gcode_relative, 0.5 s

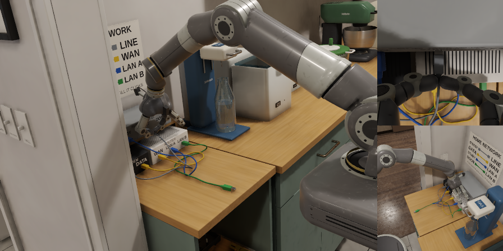R 845 1 110, 33 -5 -94, 0 -100 5, 1, tips 0 -15 158, 30 119 161, 0 9 159, -30 118 162. Base. Camera -203 773 662, 68 -62 -38, -70 -71 -10

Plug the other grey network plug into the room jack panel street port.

G91 G1 X8.7 Y0.8 Z3.5 A0.0 B0.0 C0.0 S0.0
M100 (thumb) 0.0 1.4 -0.5
M100 (index) 0.0 -11.4 7.5
M100 (middle) 0.0 -2.1 -0.9
M100 (ring) 0.0 -9.4 6.9
